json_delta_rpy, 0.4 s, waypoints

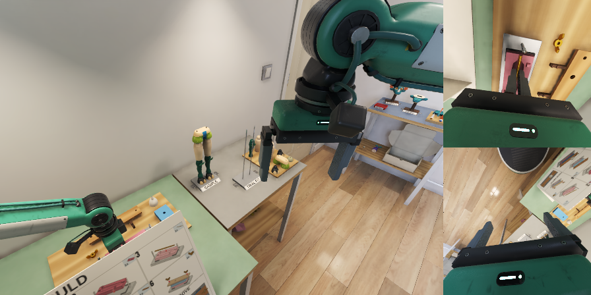R 400 -139 1247, 0 0 -100, 0 100 0, 110. L 518 332 809, 1 0 -100, 74 68 0, 5. Base. Camera 143 -1 1478, 82 -2 -57, -3 -100 0

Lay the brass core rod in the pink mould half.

{"right": {"position": {"x": 0.1, "y": 0.0, "z": -0.1}}, "left": {"position": {"x": -0.1, "y": -0.2, "z": -3.8}, "grip": 0.00}}
